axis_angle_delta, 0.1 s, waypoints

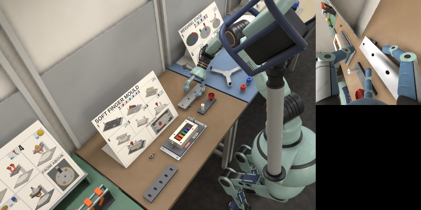R 468 -18 62, 0 79 -61, 1 -61 -79, 75, tips 0 -46 146, 40 23 147, -39 23 146. Base. Camera -185 866 1146, 50 -47 -73, -77 -63 -12

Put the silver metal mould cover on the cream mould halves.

position: 0.0 0.0 -0.3; rotation: -0.85 -0.50 -0.17 1.1; gripper: 7.5; thumb: 0.0 0.0 0.0; index: 0.0 0.0 0.0; middle: 0.0 0.0 0.0
base: 0.0 0.1 0.0
